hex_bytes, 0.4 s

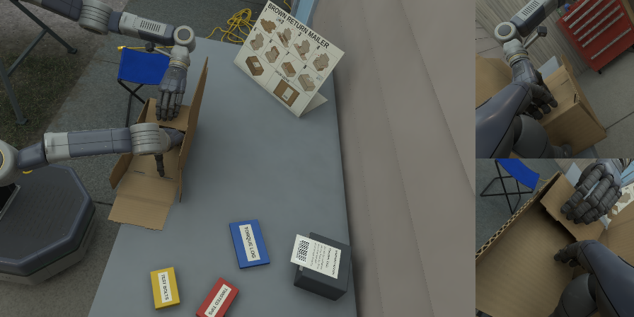R -84 829 647, 15 99 0, 16 -2 99, 96, tips 15 -12 122, 21 101 125, 5 107 125, -12 107 122, -28 104 103. L -112 794 798, -5 92 -39, 14 40 91, 60, tips 15 -13 124, 21 -89 126, 4 -87 126, -13 -82 122, -27 -82 109. Base. Camera 1663, 12 77 62, 99 -15 0

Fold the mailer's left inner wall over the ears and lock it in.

8008008008008008001B38008008008008008008008008008008008008008008008088478356898107FF6B58017D78008017F080A8008008007F37FD80080182E801800800800
